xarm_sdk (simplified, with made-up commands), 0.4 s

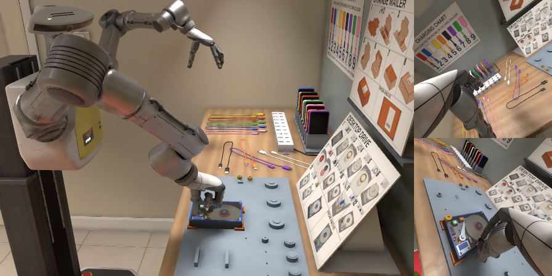R 512 -217 62, 2 1 -100, 83 56 2, 1, tips 18 39 123, 19 63 124, 7 49 68, -11 46 60. L 452 419 335, 0 0 -100, -100 0 0, 104, tips 9 10 133, 25 -112 135, 6 -113 135, -11 -113 131. Base. Camera 605 -1133 662, -9 92 -38, 100 9 -2
right.set_servo_cartesian([512.0, -217.4, 62.0, 178.7, 0.0, 123.9])
right.set_gripper_position(6)
right.move_thumb(17.7, 39.2, 122.7)
right.move_index(18.8, 63.1, 124.4)
right.move_middle(6.9, 49.0, 67.6)
right.move_ring(-11.2, 46.4, 60.1)
left.set_servo_cartesian([451.5, 419.3, 335.1, -179.8, -0.2, -90.0])
left.set_gripper_position(850)
left.move_thumb(8.8, 9.9, 133.1)
left.move_index(24.9, -112.5, 134.8)
left.move_middle(6.5, -112.6, 135.3)
left.move_ring(-11.4, -113.3, 131.3)
base.move(0.0, 0.0, 0.0)

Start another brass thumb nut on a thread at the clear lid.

right.set_servo_cartesian([511.7, -217.6, 61.9, 178.8, 0.1, 123.8])
right.set_gripper_position(0)
right.move_thumb(17.7, 45.2, 120.7)
right.move_index(20.1, 55.5, 120.9)
right.move_middle(6.9, 49.0, 68.6)
right.move_ring(-11.2, 46.5, 60.6)
left.set_servo_cartesian([451.4, 418.8, 335.4, -179.8, -0.1, -90.0])
base.move(0.1, 0.1, 0.0)
